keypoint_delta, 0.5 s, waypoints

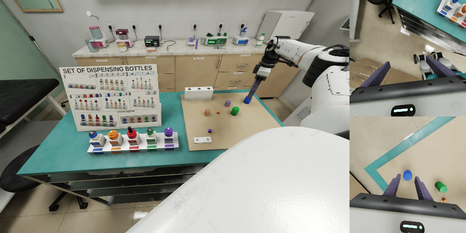R 457 407 582, 0 100 0, -59 0 -81, 50. L -404 230 -52, 0 100 0, 81 0 59, 128. Base. Head -36 46. Camera 480, 0 72 69, 100 0 0

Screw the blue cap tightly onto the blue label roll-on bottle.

R500537500500500499500500499 L500500500 B500500500
